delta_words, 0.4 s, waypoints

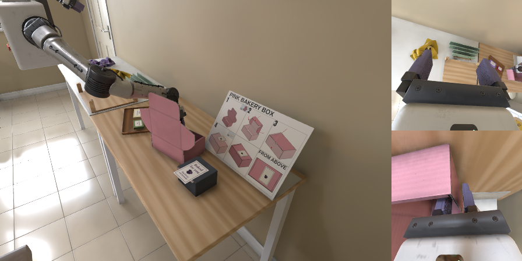R -79 602 978, 28 93 -25, 65 0 76, 25. L -770 115 1707, 73 58 37, 55 -18 -81, 94. Base. Camera 1449, 0 53 85, 100 0 0

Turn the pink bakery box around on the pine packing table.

R right 0 tipaway 0 close 25 L right 0 B500500500
